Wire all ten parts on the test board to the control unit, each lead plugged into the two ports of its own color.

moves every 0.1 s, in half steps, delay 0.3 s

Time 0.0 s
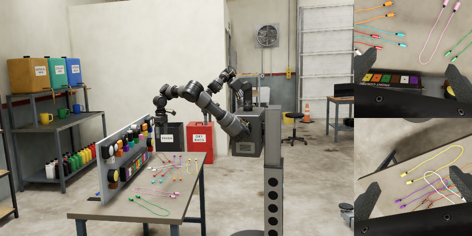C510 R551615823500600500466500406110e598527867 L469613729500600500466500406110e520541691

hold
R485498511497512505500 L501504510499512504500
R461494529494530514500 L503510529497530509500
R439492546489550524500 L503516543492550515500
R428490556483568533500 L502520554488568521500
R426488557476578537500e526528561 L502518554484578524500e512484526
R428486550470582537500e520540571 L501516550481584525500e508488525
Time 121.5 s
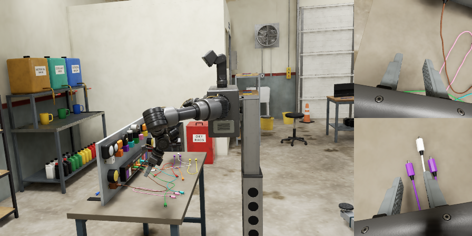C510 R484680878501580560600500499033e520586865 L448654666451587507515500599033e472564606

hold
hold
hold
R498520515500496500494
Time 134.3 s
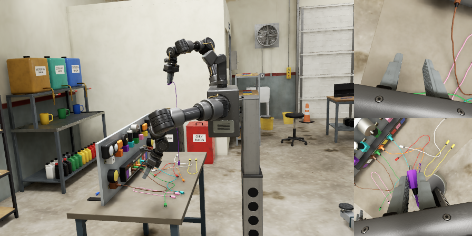C510 R484535797482597518570500571015e551474817 L447653660451587507515500599033e479565598

hold
hold
hold
hold
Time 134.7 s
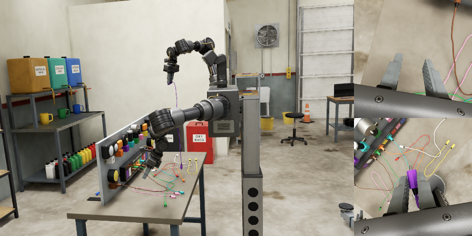C510 R484535797482597518570500571015e551474817 L447653660451587507515500599033e479565598

hold
hold
hold
hold
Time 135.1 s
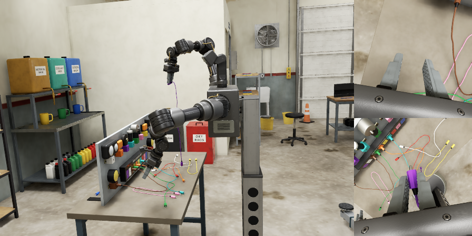C510 R484535797482597518570500571015e551474817 L447653660451587507515500599033e479565598

hold
hold
R483512485
R461524470
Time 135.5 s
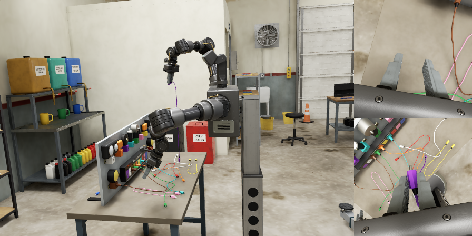C510 R484535797482597518570500571015e551474817 L447653660451587507515500599033e479565598

R439540454
R426550446
R425564442
R432574444
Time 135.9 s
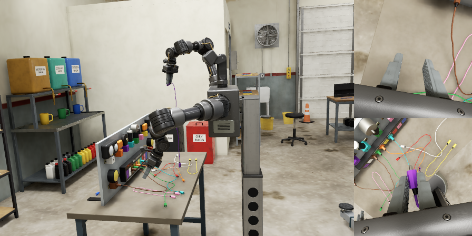C510 R482536796482597518570500571015e547474816 L447653660451587507515500599033e479565598

R446584450e424530478
R460592458e430534484
R472600465e433538494
R482606468e434542498
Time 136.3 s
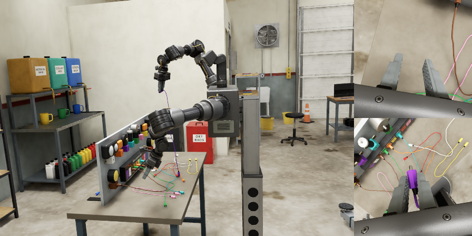C510 R468547785483597518571499571015e531478809 L446654660451587507515500599033e479565598

R483608467e435544493
R485608465e434548485
R484606461497498499500e434554477
R480604456497496499500e435556472
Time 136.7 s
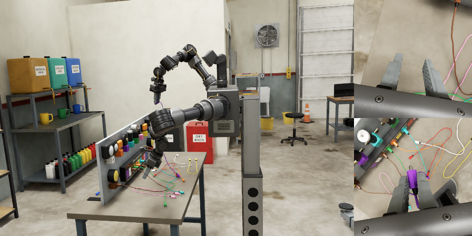C510 R460568776482597518570500571015e517486806 L447653660451587507515500599033e479565598

R477602455496492499500e437560474
R477600453493488498500e440564475
R477600453493484498500e444566474
R474602452493482498500e446568469
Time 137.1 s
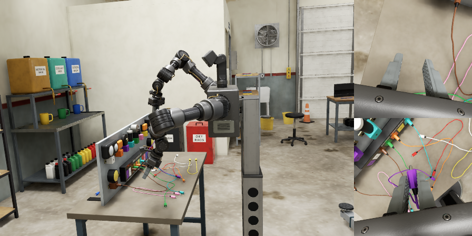C510 R456590769483597517570500572015e504496802 L447653660451587507515500599033e479565598

R474602452496480499500e449572464
R474600452498478501500
R474600452499476503500
R475598453501476504500
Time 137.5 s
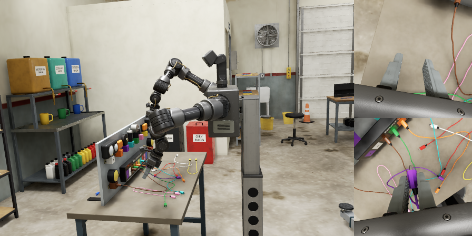C510 R451610759483598511562502578015e492509796 L447653660451587507515500599033e479565598

R475598453502476508500e463590457
R473598454504476511500e465602463
R470600453505478515500e468618466
R469598455508478518500e475626468
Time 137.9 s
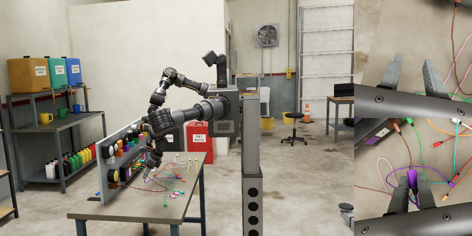C510 R446630750481598508549502587015e483525787 L447653660451587507515500599033e479565598

R467598456510478524500e483630467
R463596457511480528500e494632466
R456594461510484532500e504634465
R446588469511486534500e512630471
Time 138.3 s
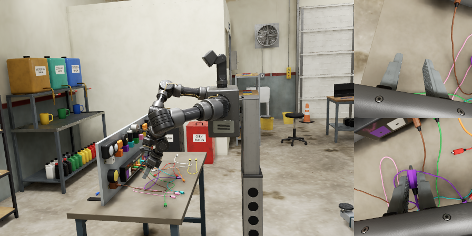C510 R440650740472596508535503594015e477547780 L447654660451587507515500599033e479565598

R433566488510488532500e515604483
R428546504508492525500e514582498
R433522513505496515500e510554505
R450508514e506532511
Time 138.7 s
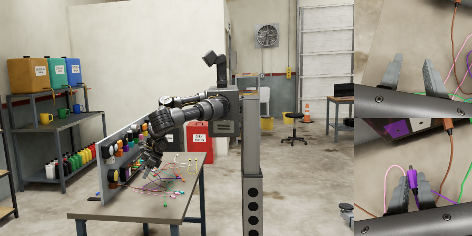C510 R432669732452587510523501597015e477572774 L446653660451587507515500599033e479565598

R471500509e502514508
hold
hold
hold
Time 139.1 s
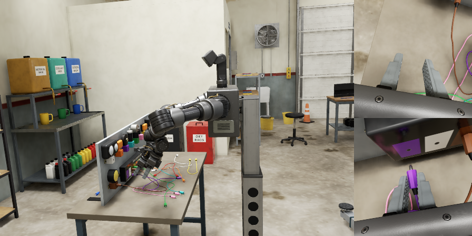C510 R420676733443581512520500598015e479585773 L446653660451587507515500599033e479565598

hold
hold
R490498503501502502500
R481496506
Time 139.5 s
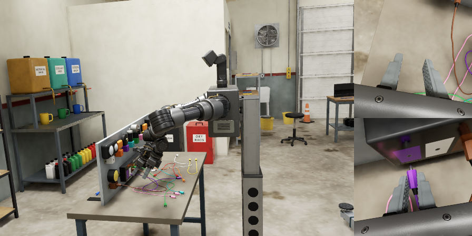C510 R418676734442581512520500598015e479586774 L447653660451587507515500599033e479565598

R477498505
R478498505
R482500504499500503500
R481498506
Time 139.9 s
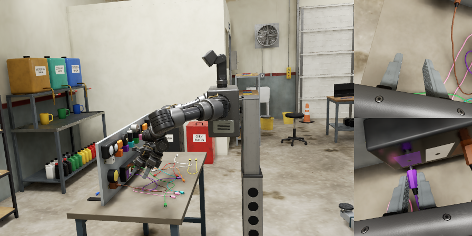C510 R416675734442580512521500598015e480586773 L447653660451587507515500599033e479565598

R473498507501500504500
R465496509502500506500
R465498509500500508500
R469496508
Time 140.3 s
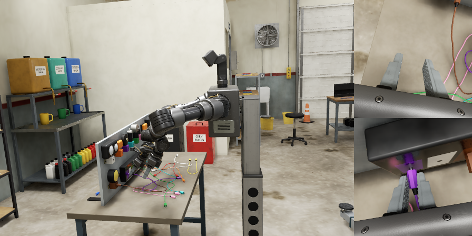C510 R413675735442581512520500598015e480586772 L447653660451587507515500599033e479565598

R469496508500502508500
R473498507
R489498504500502506500
R504498499499500503500
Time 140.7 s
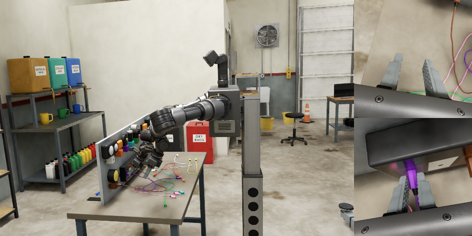C510 R412675735442581512520500598015e480587771 L448653660450586507515500599033e479565598

R506498498
R506498498500500500500
hold
hold
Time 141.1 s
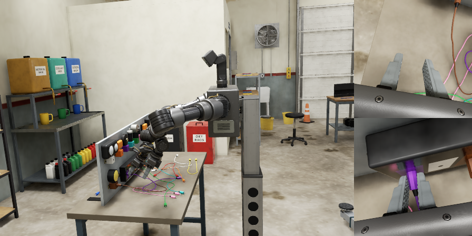C510 R412675735441580512520500598015e480586772 L447653660451587507515500599033e479565598

R506498498
R502500499
hold
hold
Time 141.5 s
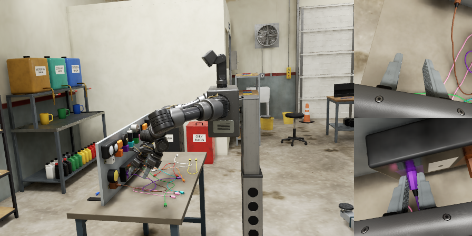C510 R412675735441580512521500598015e480586772 L446654660451587507515500599033e479565598

R502500499500500500500
R500500500
hold
hold
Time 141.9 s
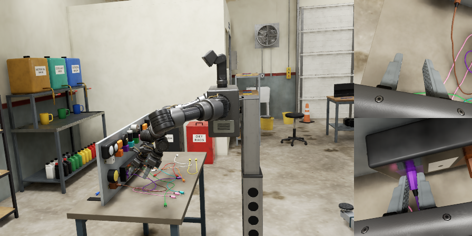C510 R412675735441580512520500598015e480586772 L447653660451587507515500599033e479565598

hold
R500500500500500500512
hold
hold
hold
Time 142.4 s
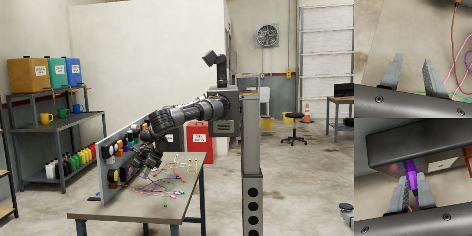C510 R412675735441580512521500598015e480586772 L447653660451587507515500599033e479565598

R506494500
R525472500499500498500
R547452510499502498500
R568448548500512500500
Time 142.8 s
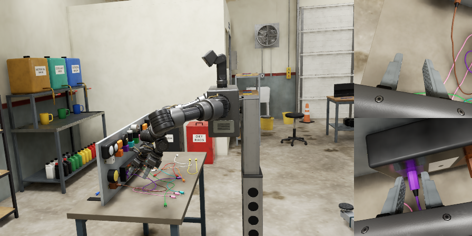C510 R412675735441580512520500598027e480586772 L447653660451587507515500599033e479565598

R574462590500522500506
R570482623500530500500
R564500635500536500500e498486574
R561510640500542500500e496466554
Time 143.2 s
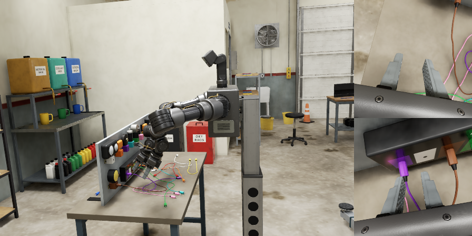C510 R420668738442580514523500597027e478581779 L446654660451587507515500599033e479565598

R558510639502544499500e495452537
R559510641501548497500e497454537
R562510644501552497500e501466542
R562512642499554498500e505478542
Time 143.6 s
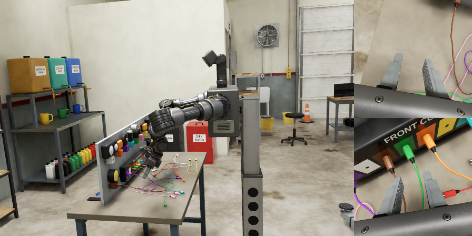C510 R434667766446580528547501588033e477577795 L446653660451587507515500599033e479565598

R562512644502556499500e509492554
R562512642502556499500e512494557
R565512639501556497500e515490567
R564510637499556498500e520492571
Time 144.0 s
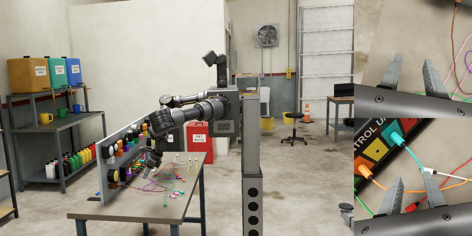C510 R446669793459580544574501567033e477571803 L447653660451587507515500599033e479565598

R564510637500556500500e528500581
R564512635500552500500e535502590
R564510635500550500500
R563512633500548500500
